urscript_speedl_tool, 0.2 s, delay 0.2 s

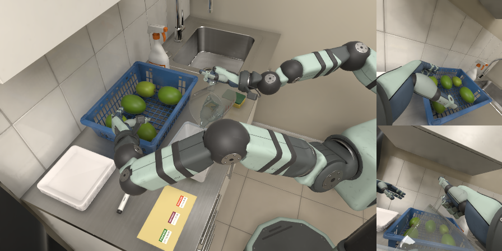R 38 539 643, -81 57 -14, -54 -64 55, 0, tips 54 80 67, 19 36 51, 4 37 47, -10 37 45. L -169 581 568, 38 34 86, 92 -2 -40, 81, tips 12 10 103, 18 -88 105, 3 -89 106, -11 -90 102. Camera 842, -1 74 67, 100 1 0

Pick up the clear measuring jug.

speedl(in_tool([0.020, -0.017, -0.005, 0.00, -0.03, -0.03]), a=5) # right
rq_move(255) # right
set_thumb([0.000, 0.000, 0.000]) # right
set_index([0.000, 0.000, 0.000]) # right
set_middle([0.000, 0.000, 0.000]) # right
set_ring([0.000, 0.000, 0.000]) # right
speedl(in_tool([0.000, 0.000, 0.000, 0.00, 0.00, 0.00]), a=5) # left
rq_move(0) # left
set_thumb([0.000, 0.000, 0.000]) # left
set_index([0.000, 0.000, 0.000]) # left
set_middle([0.000, 0.000, 0.000]) # left
set_ring([0.000, 0.000, 0.000]) # left
